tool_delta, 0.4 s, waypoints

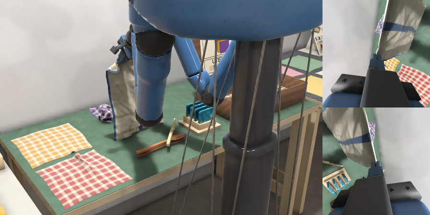R -42 513 1664, -40 72 56, -42 -69 59, 2. L -171 513 1570, -40 72 56, 43 69 -59, 3. Base. Camera 1678, 0 42 91, 100 1 0

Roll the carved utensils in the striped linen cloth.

R500559508493500500501 L500442508507500500501 B500500500
